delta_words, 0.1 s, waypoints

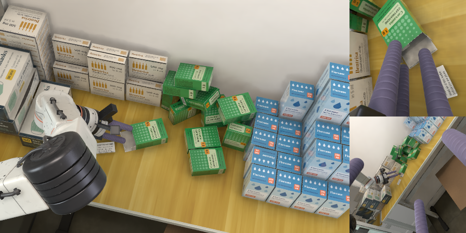R 1 955 -78, 51 7 86, 85 10 -51, 116. L -39 1172 649, 66 73 20, -10 34 -93, 29. Camera 1234, 8 85 52, 100 -9 0

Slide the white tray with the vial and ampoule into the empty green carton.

R right 0 L up 5 near 2
